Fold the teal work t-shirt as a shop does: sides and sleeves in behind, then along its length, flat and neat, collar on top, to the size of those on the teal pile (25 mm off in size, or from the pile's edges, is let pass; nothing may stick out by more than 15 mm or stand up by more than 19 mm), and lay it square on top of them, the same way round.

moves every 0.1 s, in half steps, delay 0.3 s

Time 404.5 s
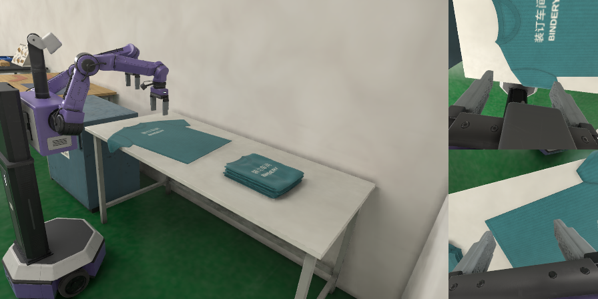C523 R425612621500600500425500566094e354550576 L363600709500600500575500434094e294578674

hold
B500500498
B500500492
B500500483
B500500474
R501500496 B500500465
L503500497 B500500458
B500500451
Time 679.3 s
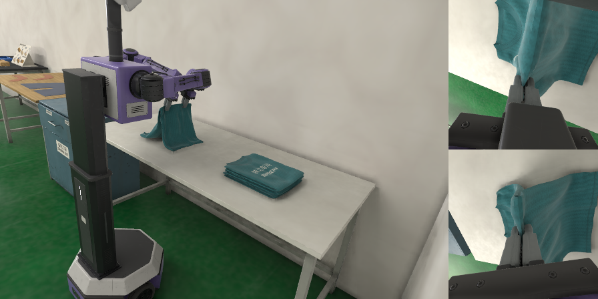C523 R445619702470592525570539441007e480558607 L422619676471592525570539440007e363549697

R467438523510504511500 L465436524509504513500
R468438521510502511500 L467438525510504511500
R468438521510502511500 L467438525510504511500
R468440521510504511500 L465440524510504511500
R470442521510504511500 L465442524510504511500e475458485
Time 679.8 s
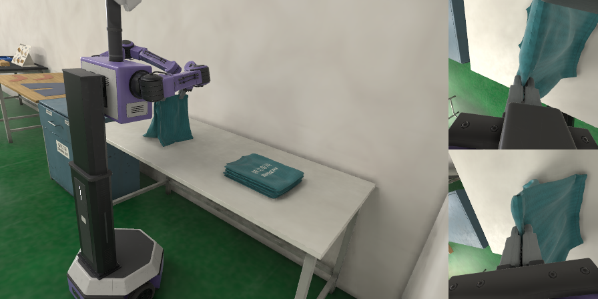C523 R438606707464588532565548442007e478554608 L414605681464588531566548442007e358538695

R470442521508504510500 L467444523508504510500e472462487
R470444519508504510500 L467444523508502510500e473464485
R470448519508504508500 L467446523508502510500
R472448520508504508500 L467448523508504508500
R473448518508504508500 L470450521508504508500e473454475
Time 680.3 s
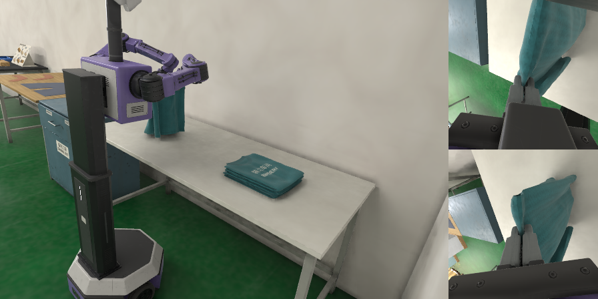C523 R432594711459583538560556444007e475551609 L408593686459583538560556443007e352530692

R471452517508504508500 L470452519508504508500e474454473
R473454516508504508500 L470454519508504508500e475454469
R475456516509504506500 L472456520508504508500e475458469
R478458515507504506500 L472458520506502508500
R478460515507504506500 L475460518506502508500
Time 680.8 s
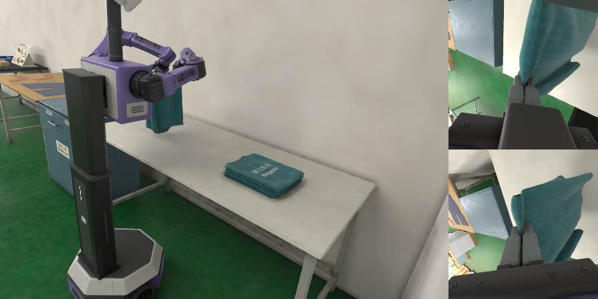C523 R426583715455578544555563445007e472548610 L401583691456579543556562445007e345521687

R478462515505504505500 L475462516507502506500
R478464513505504505500 L478464515505504505500
R481468512505502505500 L480468514505504505500
R483470512505502505500 L480470514505504505500
R483472510505502505500 L483472512505502505500e484482482
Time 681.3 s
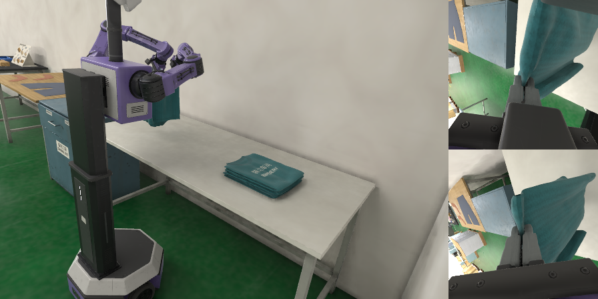C523 R421575718453574548551567446007e468545612 L396575695453574548552567446007e340515683

R485476509505502503500 L485474511505502503500e484480482
R490482506e495502505 L488482507e489484485
hold
hold
hold
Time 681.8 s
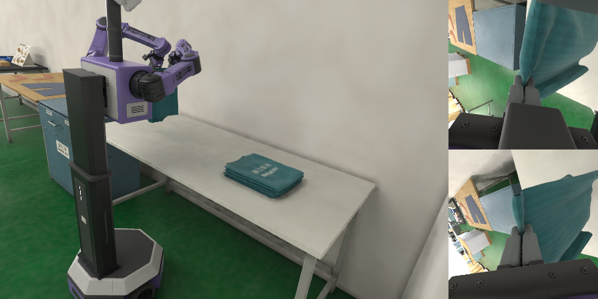C523 R418569721452571551548570448007e466544613 L392569698452572551548570447007e336512680

hold
hold
hold
hold
hold
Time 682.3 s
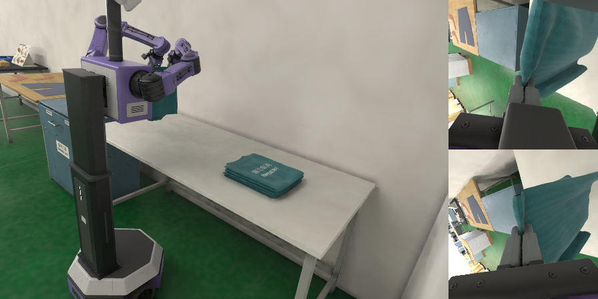C523 R417569721452571552548571448007e465545613 L391568698452571552548570448007e336512679

hold
hold
hold
hold
hold
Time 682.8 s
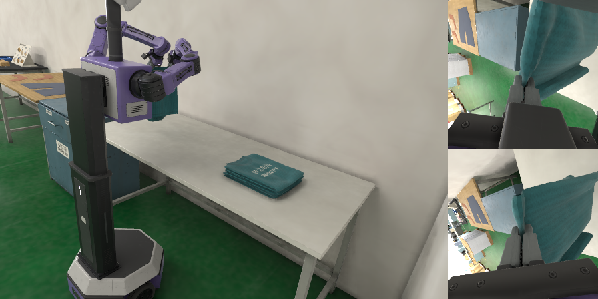C523 R417569721452571552548571448007e465545613 L391568698452571552548570448007e336512679

hold
hold
hold
hold
hold
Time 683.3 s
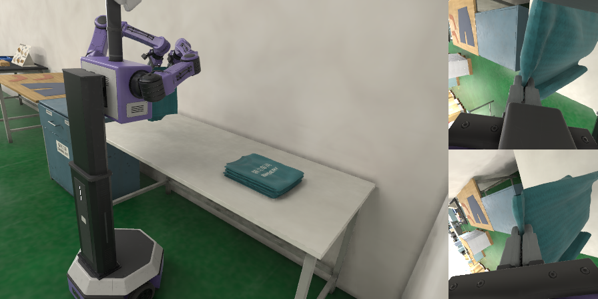C523 R417569721452571552548571448007e465545613 L391568698452571552548570448007e336512679

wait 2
R500494498 L501494496499502504500
R500490498502500499500 L503490495499504506500
R500488498505498497500 L504490493496506507500
R502492500505496495500 L501494494494506509500
R502496500506496493500 L499498496492506508500
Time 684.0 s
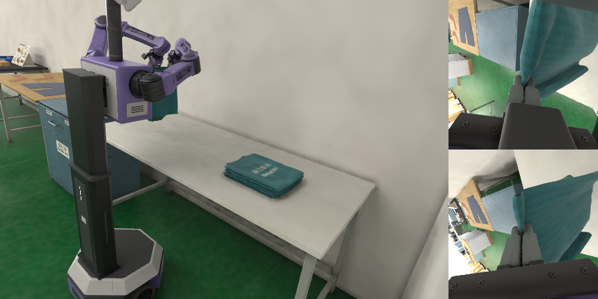C523 R417568721452571552548571448007e465544613 L391568698452571552547571447007e336511679

R502498500506494493500 L498498500491508510500
R500500500506494493500 L498500500491508510500
R500500500508494494500 L498500500489510512500
R500500500508494494500 L500500498489508510500
R502498500506494493500 L500498498491508510500
